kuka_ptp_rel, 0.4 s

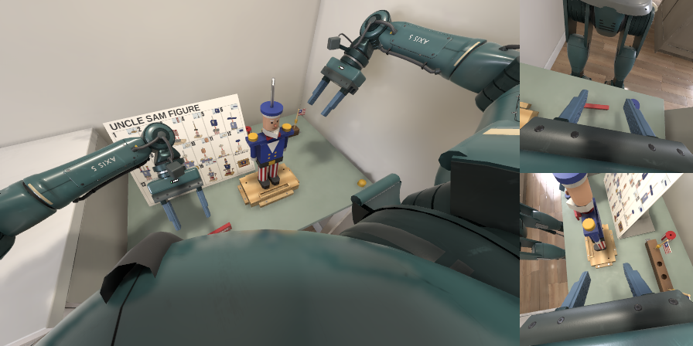R joints 106 78 -104 79 -53 89 -86, 440 -430 284, 4 56 -83, 100 -7 1, 59. L joints 73 15 -88 81 -68 103 -112, 338 26 158, -67 3 -75, 4 100 0, 65. Torso joints 393. Base. Head -29 52. Camera 96 -36 574, 54 -30 -78, -48 -88 0

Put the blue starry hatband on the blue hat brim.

R: PTP_REL {A1 -0.06, A2 0.00, A3 -0.03, A4 0.04, A5 -0.01, A6 -0.09, A7 -0.02}
L: PTP_REL {A1 4.90, A2 -1.71, A3 -15.70, A4 0.77, A5 -1.32, A6 -0.17, A7 -21.69}
